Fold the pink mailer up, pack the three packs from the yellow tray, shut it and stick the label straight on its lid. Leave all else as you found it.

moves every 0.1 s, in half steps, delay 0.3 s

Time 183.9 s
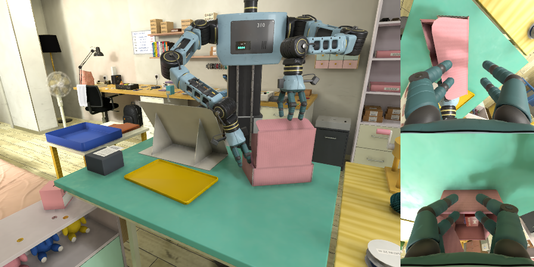C519 R535604469533595503491500600030t519477631i519523631m481523631r481477631e467515512 L574556456500600491509491401052t518534631i519466631m481466631r481534631e640498499

L504534496506500500500
L504568492512500500500
L504594494516502500500
L504598500t500494500i500506500m500506500r500494500
Rr500497502 L501578524504500500500t500498500i500504500m500503500r500497500
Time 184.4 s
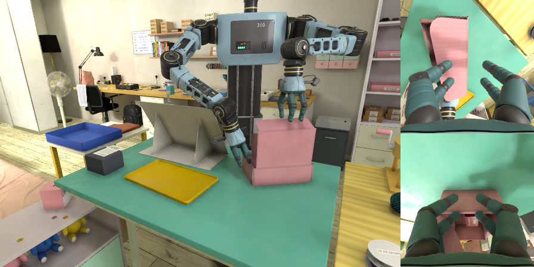C519 R535604470532595503491500600030t519477631i519523631m481523631r481477631e467515512 L574560456500600493509493401052t518534631i519466631m481466631r481534631e639499499

L499556548494500500500t500490499i500516498m500515498r500485498
L496538566486500500500t500486497i500521495m500521495r500479495e530514517
L496530576480500499500t500492499i500512498m500512498r500488498
L496526576472500497500t500497500i500504500m500504500r500496500
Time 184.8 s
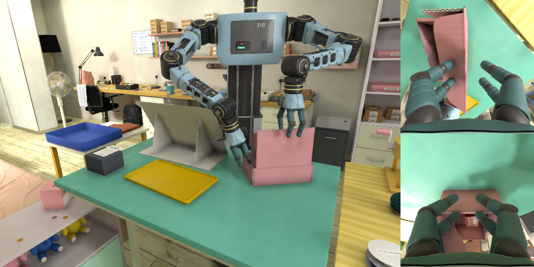C519 R535604470533594503491500600030t519477631i519523631m481523631r481477631e467515512 L574572458500600498509498400042t518530631i519471630m481472630r481529631e637505500

L496526578464500497500t500499500i500502500m500502500r500496499
L496528574458500497500t500498500i500504500m500504500r500494499
L496532572454500497500t500496499i500505499m500505499r500492498
L496538568452500497500i500507498m500507498r500491498
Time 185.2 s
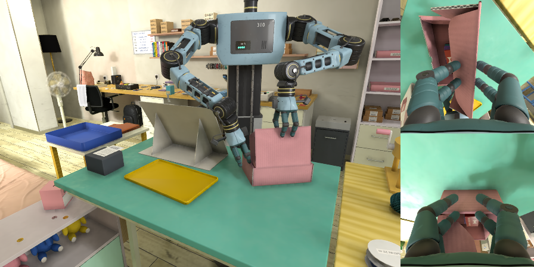C519 R535604469533594503491500600030t519477631i519523631m481523631r481477631e467515512 L573576469502599484509484402025t518522630i519481629m481481629r481522630e642507503

L496542564452500497500t500495499i500508497m500508497r500489497
L496548562450500497500t500495499i500508497m500508497
Rm500504503 L496554558452500497500t500497499i500504499m500504499r500492498
L497556552454500499500t500499500i500501500m500501500r500495499
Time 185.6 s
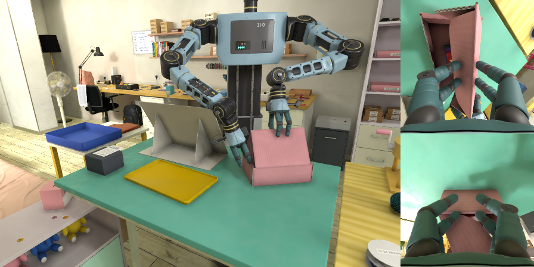C519 R535604469533594503491500600030t519477631i519523631m481523631r481477631e467515512 L572582478504592461508460408023t518521630i519482629m481482629r481521630e644511506

L497554546458500499500t500501500i500498501m500498501r500497500
Rm500504502r500496501 L499550538464500499500i500497501m500497501r500498500
L497544530470502499500t500501501i500497501m500497501r500499500
Rm500505502 L499532520480502499500t500499500i500499500m500501500r500496499
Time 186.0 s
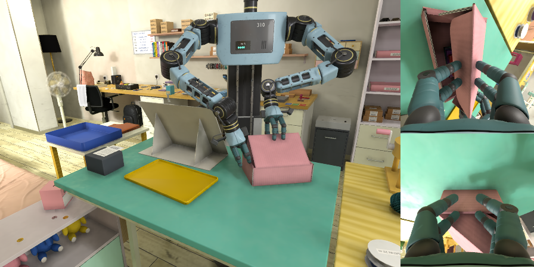C519 R535603470533594503491500600030t519477631i519523631m481523632r481477631e467515512 L572590486506579440507439421024t518522630i519482629m481482629r481522630e639520509

Li500503499m500503499r500494498
Lt500498499
hold
hold
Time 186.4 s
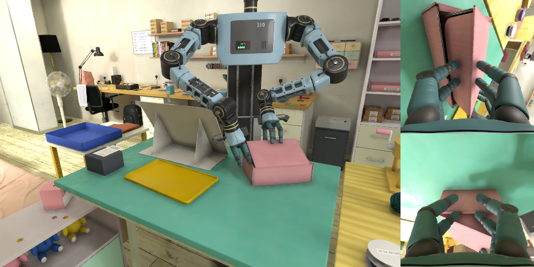C519 R535604470533594503491500600030t519477631i519523631m481522631r481477631e468515512 L571595489506571430506429429028t518523630i519479630m481479630r481523631e636525512

Rm500506502
L500502500502500500500
L500502502516500502500
L500506504532500503500
L500506506544500503500
Rm500506501 L500508508550500505500
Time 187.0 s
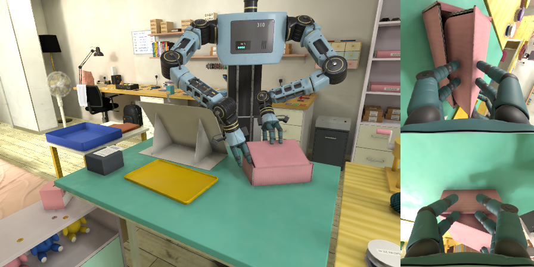C519 R535604470533594503491500600030t519477631i519523631m481523631r481477631e468515512 L571596489506571429506429430028t518523630i519479630m481480630r481523631e636525512

R502508504 L500508508552500505500
R502498504 L500512508554500505500t500496500i500504500m500504500r500492499
R498482504 L500520508554500505500t500496500i500503500r500493499
R492466504 L500526508552500505500t500496500i500503500m500503500
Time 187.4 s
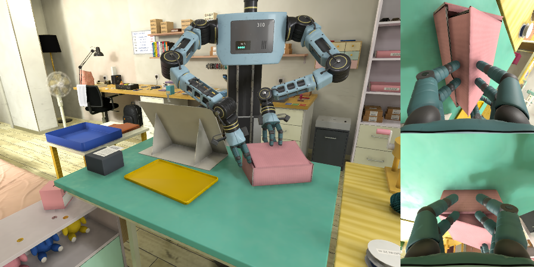C519 R535604469533594503491500600030t519477631i519523631m481523631r481477631e467515512 L571597491505585447507447416025t518523630i519481629m481481629r481522630e639522511

R484446502m500502501 L500528508538500505500t500496500i500503500m500504500r500494499
R478434501m500497499r500502499 L500528508t500504501i500493502m500493502r500506501
R474428499m500496499 L500526506510500500500i500492502r500508502
R476438499m500496499 L500522504t500506501
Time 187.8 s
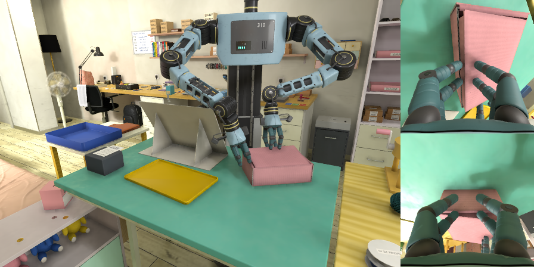C519 R535601469531595503491500600030t519477631i519523631m481528632r481474632e465513512 L571601492502596472508472404018t518518630i519485629m481485629r481518630e641520510

R484460500 Lt500505501r500503501
R502502500500500500500r500501500 L500500500t500503501m500498500
Lr500502501
R508516500
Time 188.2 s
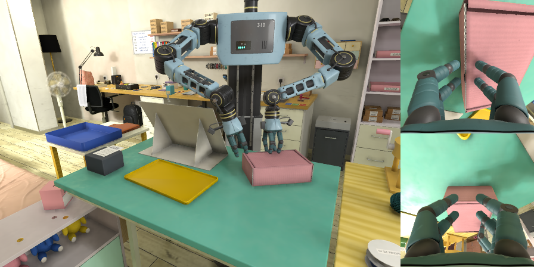C519 R531591469531595503491500600030t519477631i519523631m481524631r481476631e460508513 L571604493502598479509479403028t518522631i519478631m481478631r481522631e640520510

hold
hold
R502508504 L500498500
R502510502
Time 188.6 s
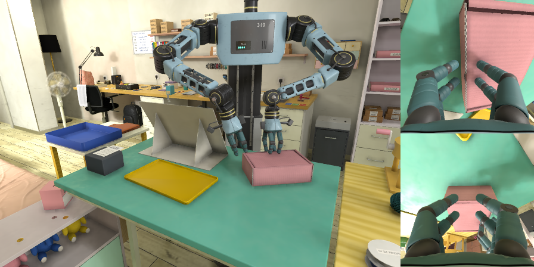C519 R532592469531595503491500600030t519477631i519523631m481524631r481477631e461509513 L571604493502598479509479403030t518524631i519477631m481477631r481523631e640520510

R496494500 L500504500t500499500
R488470500 L500512502r500500499
R486464500
L500512504
